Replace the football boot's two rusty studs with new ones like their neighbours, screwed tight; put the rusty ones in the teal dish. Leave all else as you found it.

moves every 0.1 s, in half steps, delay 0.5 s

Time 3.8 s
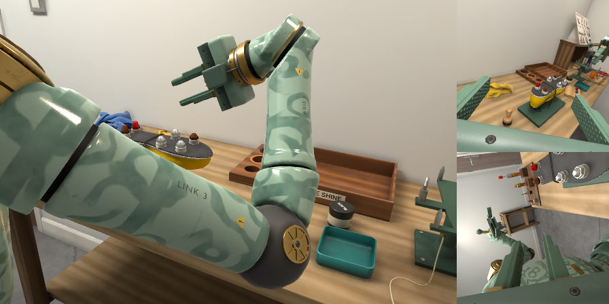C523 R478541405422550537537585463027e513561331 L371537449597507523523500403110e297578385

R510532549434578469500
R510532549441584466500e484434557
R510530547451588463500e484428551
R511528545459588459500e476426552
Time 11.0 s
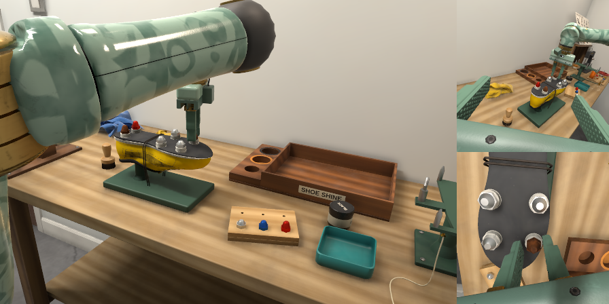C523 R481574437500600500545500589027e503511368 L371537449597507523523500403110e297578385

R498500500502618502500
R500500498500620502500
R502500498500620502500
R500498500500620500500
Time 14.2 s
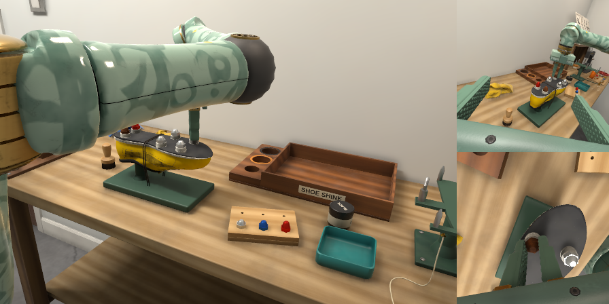C523 R481574437499600500548500412017e504520368 L372537449597507523523500403110e297578385

R498498498500380498500e500490498
R498498498500380498500
R498498498500380498500
R498498498500380498500
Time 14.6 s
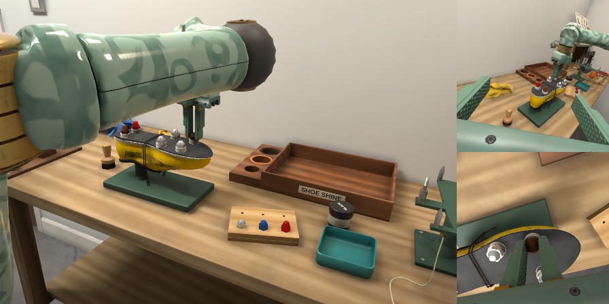C523 R481574437499600500598501481017e504516368 L371537449597507523523500403110e297578385

R498498498500380498500
R498498498500380498500
R498498498502380498500
R498498498502380498500
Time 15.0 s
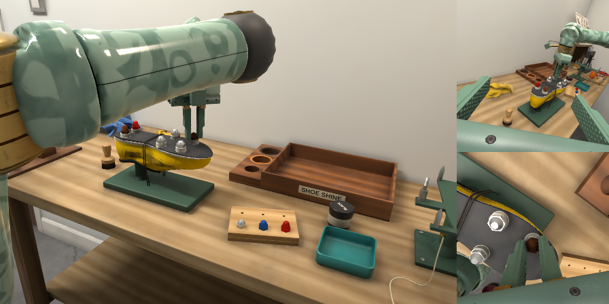C523 R481574437499600500584501554017e503514368 L372537449597507523523500403110e297578385

R498498498500380498500
R498498498500388498500
R498498498500428500500
R498498498500472500500
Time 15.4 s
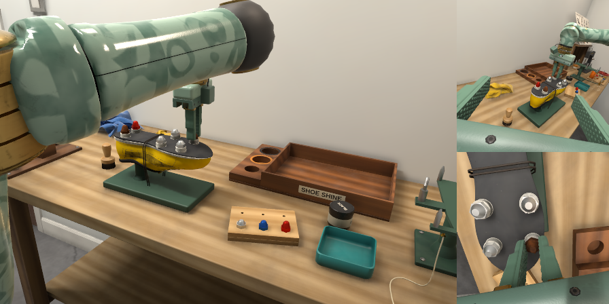C523 R481574437500600500513500599017e503510368 L372537449597507523523500403110e297578385

hold
hold
R498498498500500500510
hold
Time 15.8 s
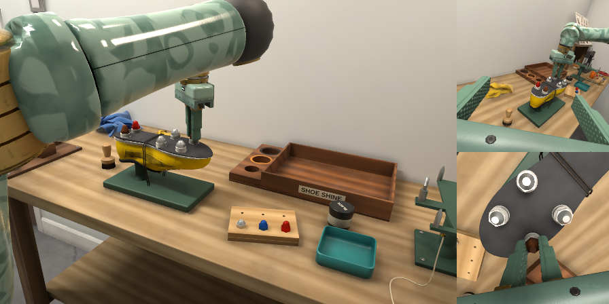C523 R481574437499600500441500581017e502508368 L372537449597507523523500403110e297578385

hold
hold
R502498500500510500500
R502498500500550500500
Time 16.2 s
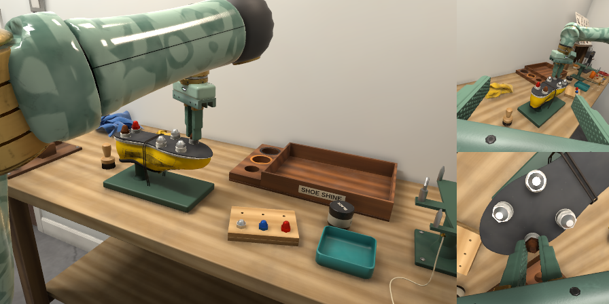C523 R481574437499600500441500580019e502508368 L372537449597507523523500403110e297578385

R500500500502592500500
R500500500502614502500e506518500
R500500498500620502500
R500500498500620502500
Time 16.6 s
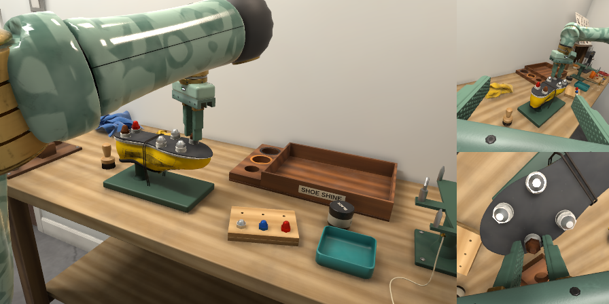C523 R481574437499600499443500582027e502508368 L371537449597507523523500403110e297578385

R498498500500620502500
R500498500500620502500
R500500498500620502500
R500500498500620500500
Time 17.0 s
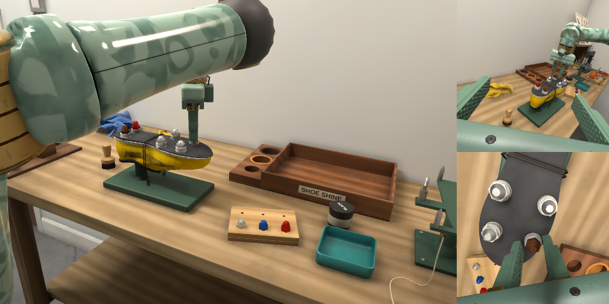C523 R481574437500600500514500599027e503511368 L371537449597507523523500403110e297578385

R498498500500620500500
R498498500500618502500
R500500500500618502500e502524500
R502500498500620500500
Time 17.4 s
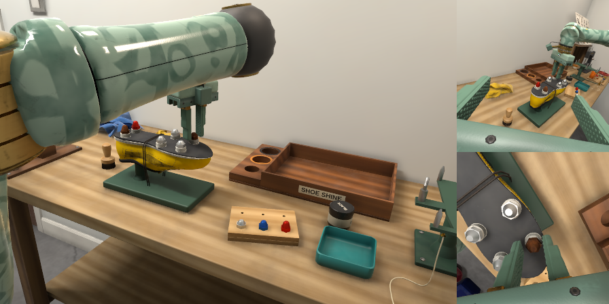C523 R481574437499600500585501553027e503513368 L371537449597507523523500403110e297578385

R500500498500620500500
R500500498500620500500
R500500500500618502500
R500500500500618502500
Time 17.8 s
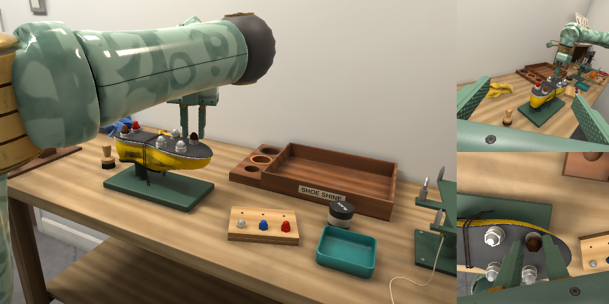C523 R481574437499600500595501469027e504516368 L371537449597507523523500403110e297578385

R500500498500618500500
R498498498500620500500
R498498498500620502500
R500500500500618502500e496528502
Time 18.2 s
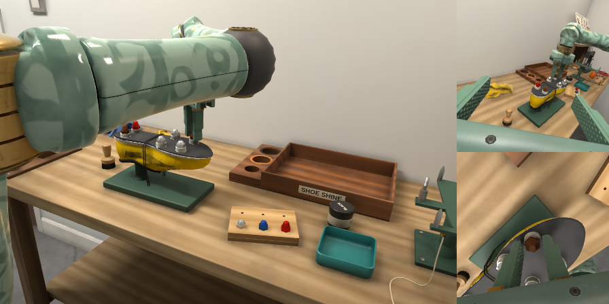C523 R481574437499600500527500404027e504520368 L371537449597507523523500403110e297578385

R500500500500620500500
R500500498500620500500
R500500498500612500473
R500500498500570502500
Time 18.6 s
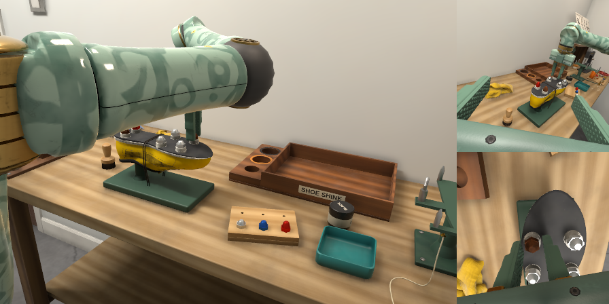C523 R481574437499600500453500412027e504524368 L371537449597507523523500403110e297578385

R498500498500526502500
R498500498500504500500
R498500498500492500500
R498500500500450500500
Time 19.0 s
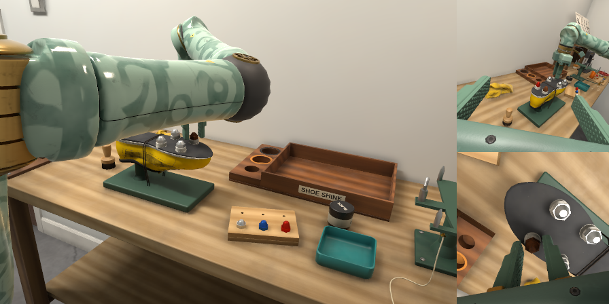C523 R481574437500600500402500478018e503530369 L371537449597507523523500403110e297578385

R498498500500406500500
R498498500500384500500
R498498498500380498500
R498498498500380498500
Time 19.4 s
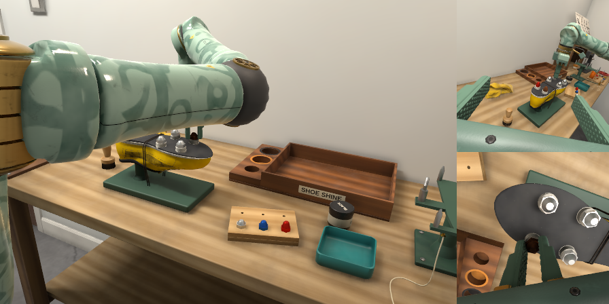C523 R481574437500600500401500488017e503530369 L372537449597507523523500403110e297578385

R498498498500380498500
R498498498500380498500e500484500
R496498498500380498500
R496498498500380498500
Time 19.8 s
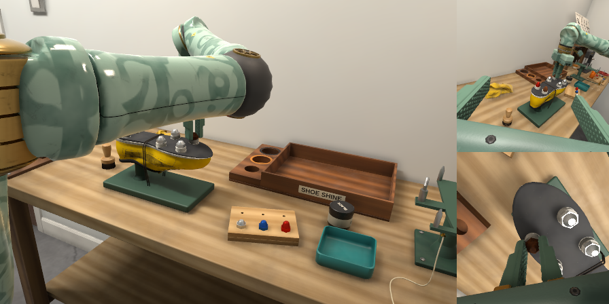C523 R481574437500600500436500423017e504525368 L372537449597507523523500403110e297578385

R496498498500380498500
R496498498500380498500
R498498498500380498500
R498498496500380498500
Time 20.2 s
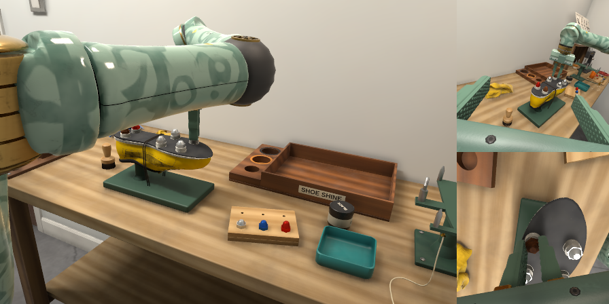C523 R481574437499600500518500402017e504521368 L372537449597507523523500403110e297578384

R498498496500382498500
R498498496500380498500
R498498496500380498500
R498498496500380498500
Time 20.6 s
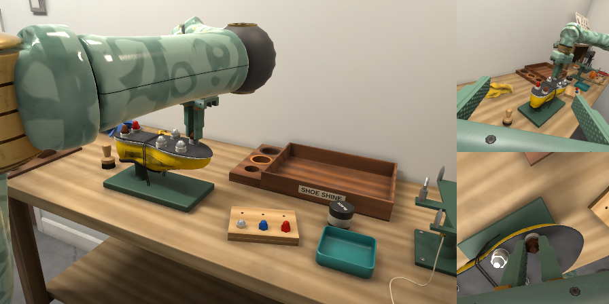C523 R481574437499600500587501451017e504517368 L372537449597507523523500403110e297578384

R498498496500382498500e498490502
R500498498500380496500
R500498498500380496500
R500498498500380498500
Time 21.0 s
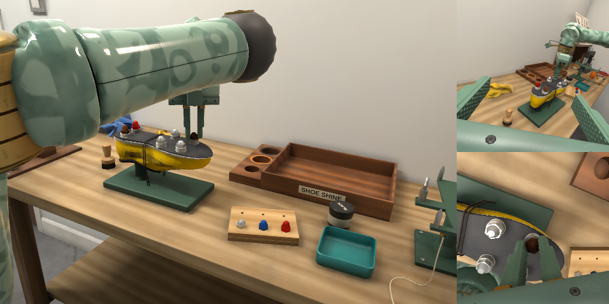C523 R481574437499600501594501535017e504513368 L371537449597507523523500403110e297578384

R500498498500382498500
R500498498500382498500
R500498498500388498500
R500498498502428498500
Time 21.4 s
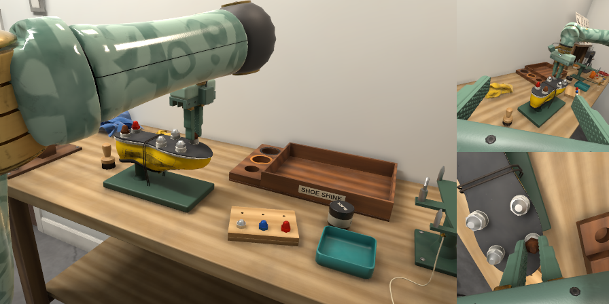C523 R481574437499600500523500597017e503511368 L371537449597507523523500403110e297578385

hold
hold
hold
R500498500500500500510
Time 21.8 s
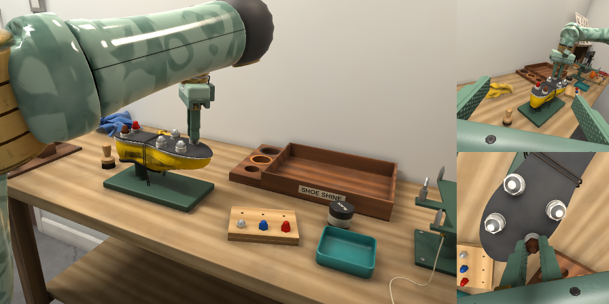C523 R481574437499600499451500587017e502508368 L372537449597507523523500403110e297578385

hold
hold
hold
R500498500500526500500
R500498498500572500500
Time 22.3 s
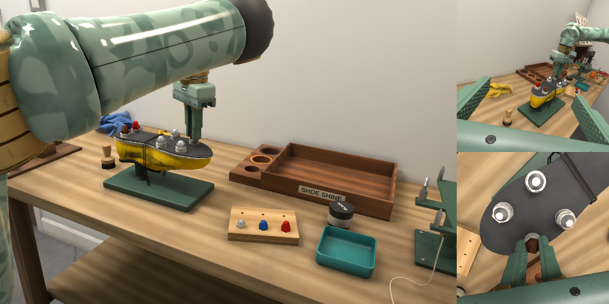C523 R481574437499600500441500581022e502508368 L371537449597507523523500403110e297578385

R500500498500606500500
R500500498500618500500e504518500
R500500500500620502500
R500500500502620502500
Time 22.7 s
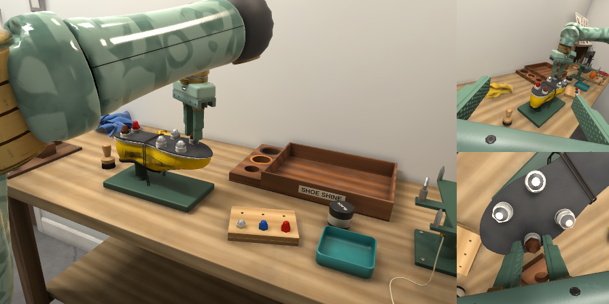C523 R481574437499600500447500585027e502508368 L371537449597507523523500403110e297578385

R500498500500620502500
R498498498500620502500
R498500498500620500500
R500500498500620500500
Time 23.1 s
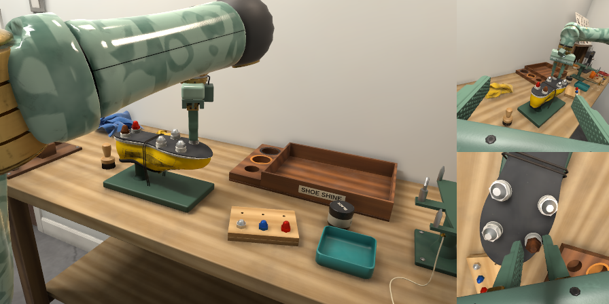C523 R481574437499600500525501597027e503511368 L371537449597507523523500403110e297578385

R500498500500620502500
R500500500500620502500
R500500500500620500500
R500500500500618500500
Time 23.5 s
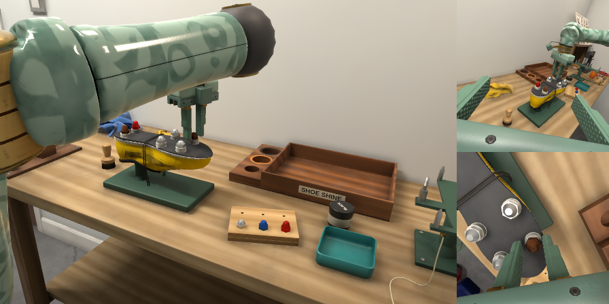C523 R481574437499600500585501553027e503513368 L371537449597507523523500403110e297578385

R500498498500618502500e502524500
R500498498500620502500
R500500498500620500500
R498500500500618500500
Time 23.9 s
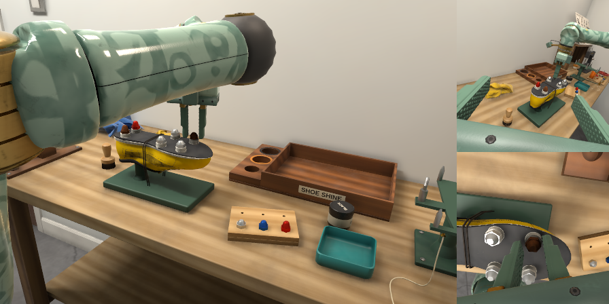C523 R481574437499600500595501468027e504516368 L371537449597507523523500403110e297578385

R498500500500620500500
R500500498500620502500
R500500498500618502500
R500498500500618500500
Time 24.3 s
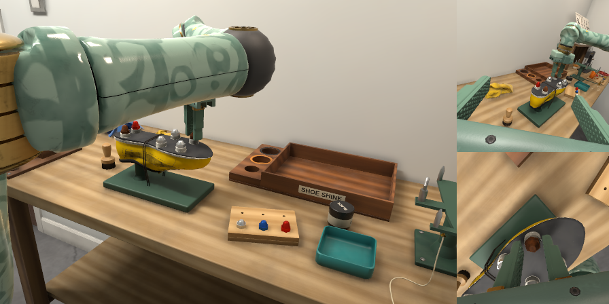C523 R481574437499600500527500404027e504521368 L372537449597507523523500403110e297578385

R500500500500620500500
R500500498500620502500e496530502
R500500498500592502473
R500500498500546500500
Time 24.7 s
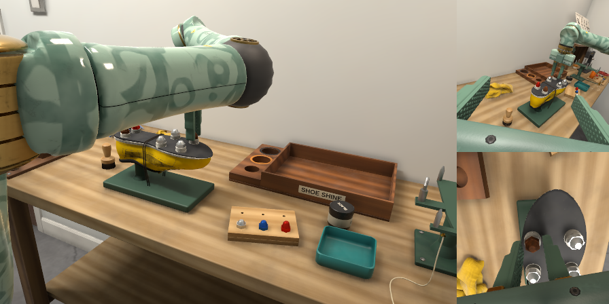C523 R481574437499600500452500412027e504525368 L371537449597507523523500403110e297578385

hold
hold
R498498498500474500500
R498498500500428500500
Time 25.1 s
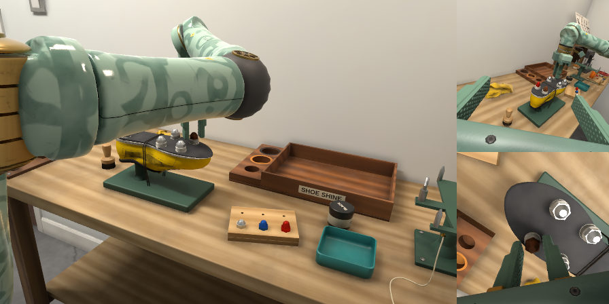C523 R481574437499600500402499478027e503530369 L371537449597507523523500403110e297578385

R498498500500392498500
R498498498500380498500
R498498498500380498500
R498498498500380498500
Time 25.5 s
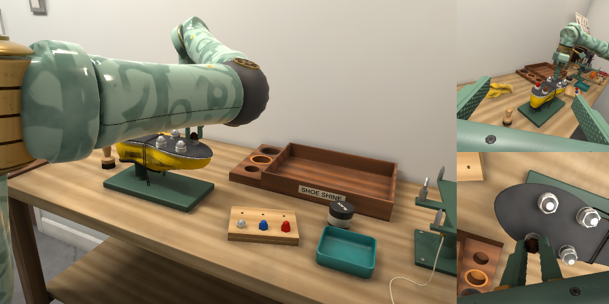C523 R481574437499600500401499488017e503530369 L372537449597507523523500403110e297578385

R498498498500380498500
R498498498500380498500
R498498498500380498500
R498498498500380498500
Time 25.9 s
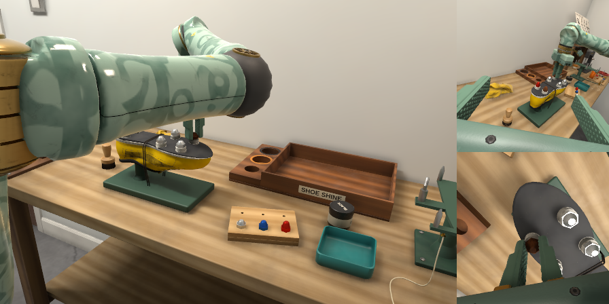C523 R481574437499600500436499423017e504525368 L372537449597507523523500403110e297578385

R498498498500380498500
R498498498500380498500e500488498
R498498498500380498500
R498496498500382498500
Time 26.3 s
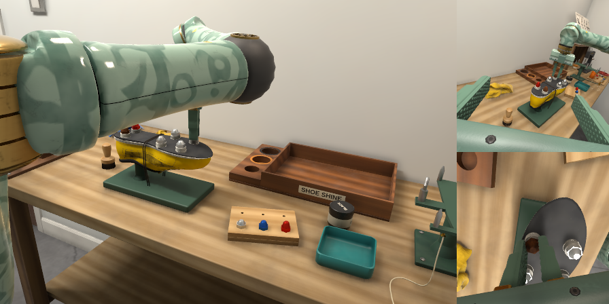C523 R481574437499600500529500404017e504520368 L372537449597507523523500403110e297578385

R498496498500380498500
R498496498500380498500
R498496498500380498500
R498496498500380498500
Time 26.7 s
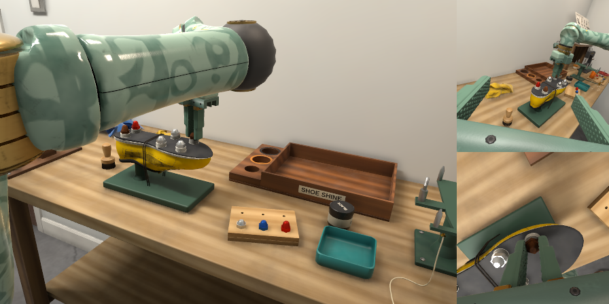C523 R481574437499600500587500450017e504517368 L371537449597507523523500403110e297578385

R500496498500380498500
R500496498502380498500
R500496498502380498500
R500496498500380498500
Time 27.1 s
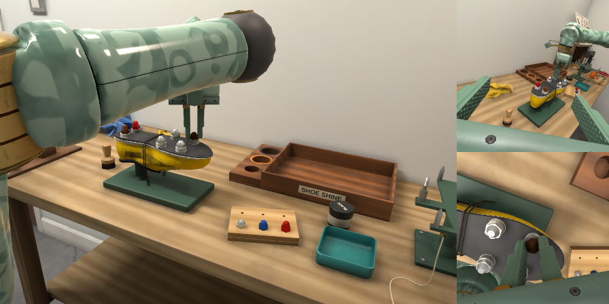C523 R481574437499600500594501534017e503513368 L372537449597507523523500403110e297578385

R500496498500380498500
R500496498502380498500
R500496498502406498500
R500496500500454498500
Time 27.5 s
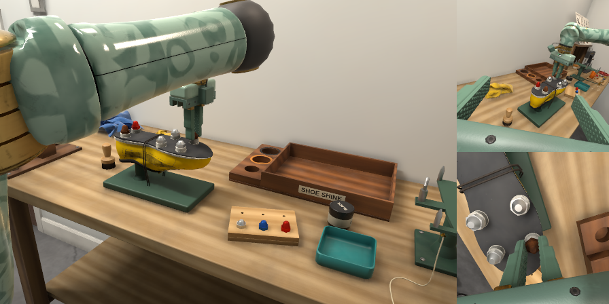C523 R481574437499600500523500597017e503510368 L371537449597507523523500403110e297578385

R500496500500488500500
hold
hold
R500496500502500498510
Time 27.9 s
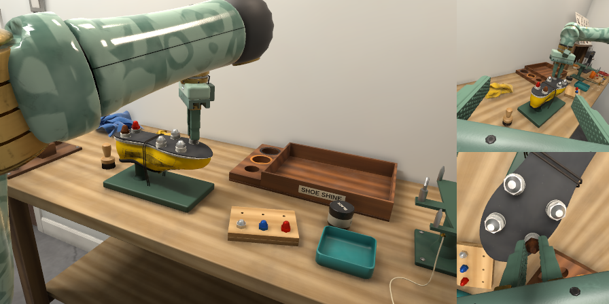C523 R481574437499600500451500587017e502508368 L372537449597507523523500403110e297578385

hold
R498498498500500500500
R500500498
R500500498500526500500
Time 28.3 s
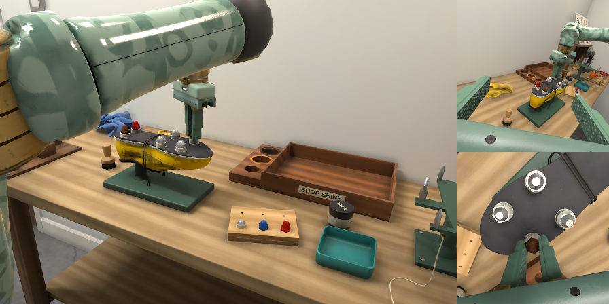C523 R481574437499600499441500581017e502508368 L371537449597507523523500403110e297578385

R500500498500572502500e504512500
R500500498500606502500
R500500500500618502500
R500498500500620500500
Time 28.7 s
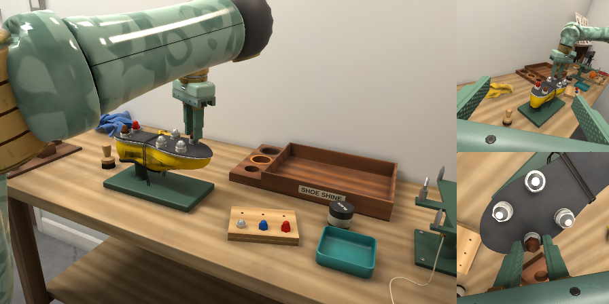C523 R481573437500600500441500581027e502507368 L371537449597507523523500403110e297578385

R500500500500620502500
R500500498500620502500
R500500498500620502500
R500498500500620500500e504520498
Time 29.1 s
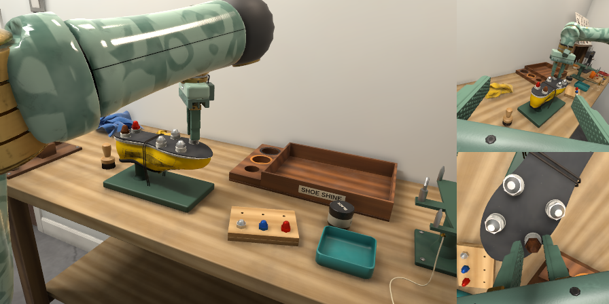C523 R481574437499600500492500600027e503509368 L371537449597507523523500403110e297578385

R498498500500620500500
R500500500500620500500
R500500498500620502500
R498500498500620502500
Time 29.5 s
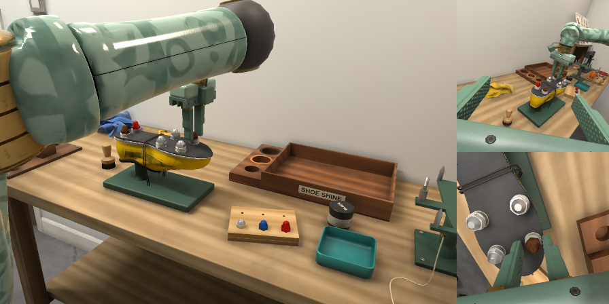C523 R481574437499600500571501570027e503512368 L371537449597507523523500403110e297578385

R500500500500620500500
R500500500500620500500
R500498498500620502500
R500498498500618502500
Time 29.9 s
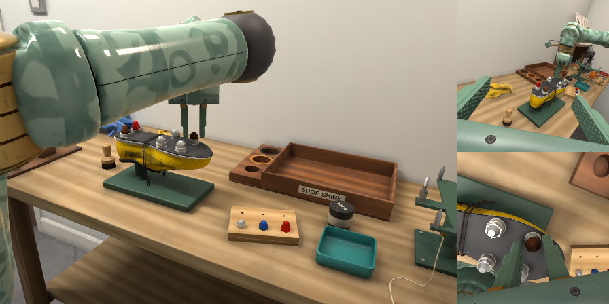C523 R481574437499600500598501479027e504516368 L371537449597507523523500403110e297578385

R500500498500620500500
R498500500500620500500
R498500500500618500500e496528502
R500498498500620502500
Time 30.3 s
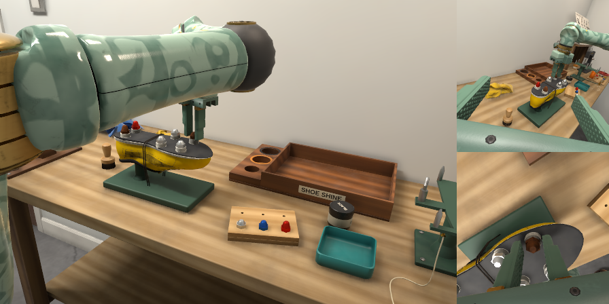C523 R481574437499600500556500417027e504519368 L371537449597507523523500403110e297578385

R500500498500620502500
R500500498500620500500
R500500500500618500500
R500500500500592500473
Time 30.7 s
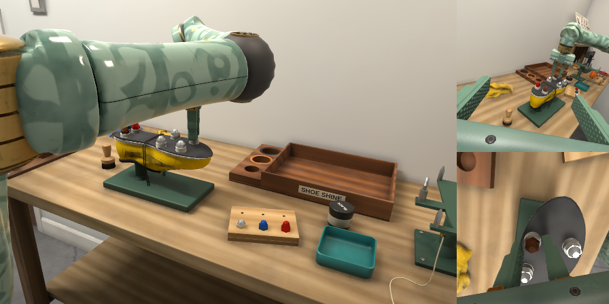C523 R481574437500600500473500404027e504523368 L371537449597507523523500403110e297578385

R500500498500548500500
hold
hold
R500498498500472500500
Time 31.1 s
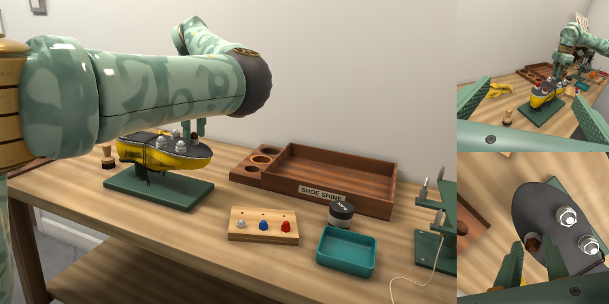C523 R481574437500600500405500469027e503528369 L371537449597507523523500403110e297578385

R498498498500426500500
R498498498500392500500
R498498498500380498500
R498498498500378498500
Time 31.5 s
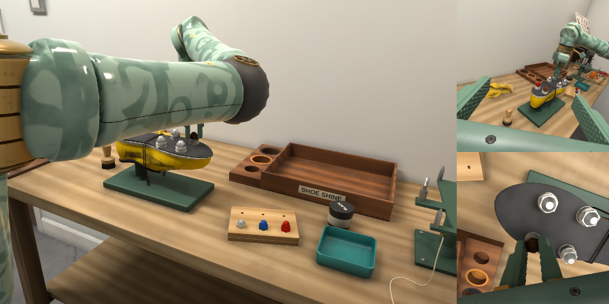C523 R481574437500600500401500490017e503529369 L371537449597507523523500403110e297578385

R498498498500378498500
R498498498500378498500
R498498498500378498500
R498498498500378498500
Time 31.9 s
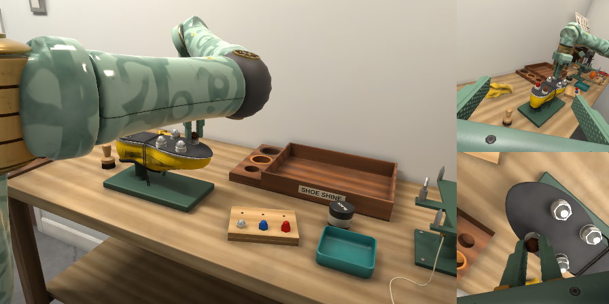C523 R481574437499600500421499439017e504525368 L372537449597507523523500403110e297578385

R498498498500378498500e500486500
R498498498500380498500
R498498498500378498500
R498498498500378498500
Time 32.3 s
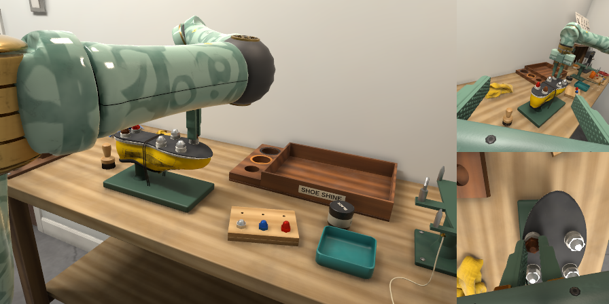C523 R481574437499600500497500400017e504520368 L372537449597507523523500403110e297578385

R498498498500378498500
R498498498500380498500
R498498498500380498500
R498498498500380498500
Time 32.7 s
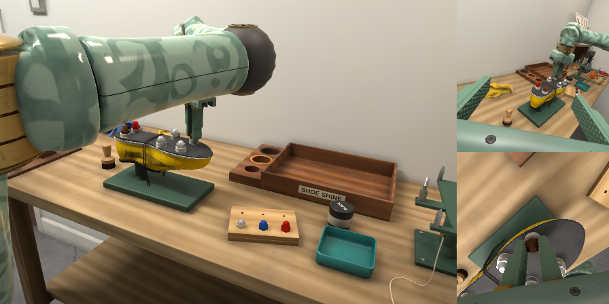C523 R481574437499600500582501442017e504517368 L372537449597507523523500403110e297578385

R498498498500380498500
R498498498500378498500
R500498498502378498500
R500496498502380498500
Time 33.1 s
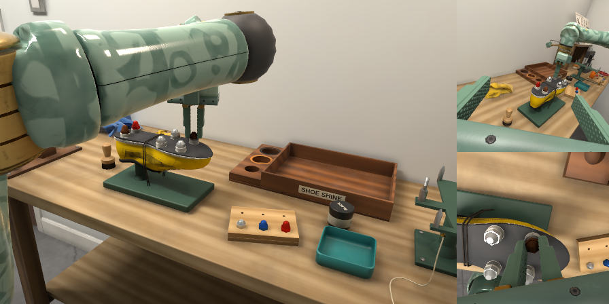C523 R481574437499600500599501516017e503513368 L372537449597507523523500403110e297578385

R500492498500380498500
R498492498500406498500
R498492498502452498500
hold
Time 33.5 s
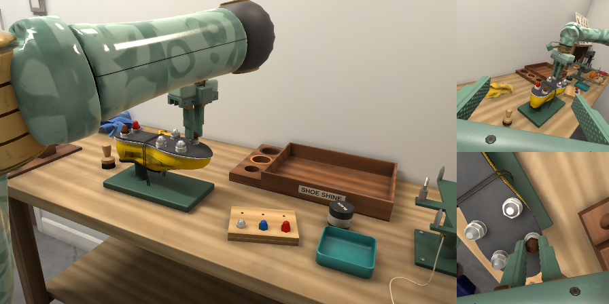C523 R481574437499600499551501586017e503510368 L372537449597507523523500403110e297578385

hold
hold
R500498500
R500496500
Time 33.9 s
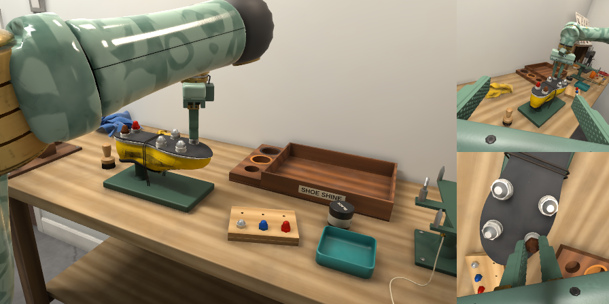C523 R481573437500600500479500598017e502508368 L371537449597507523523500403110e297578385

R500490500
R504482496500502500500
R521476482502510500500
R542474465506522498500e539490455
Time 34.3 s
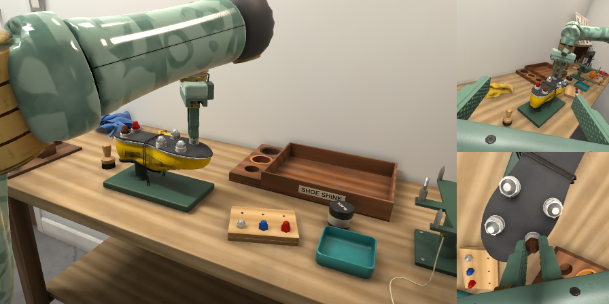C523 R481573437500600500478500597017e502508368 L371537449597507523523500403110e297578385

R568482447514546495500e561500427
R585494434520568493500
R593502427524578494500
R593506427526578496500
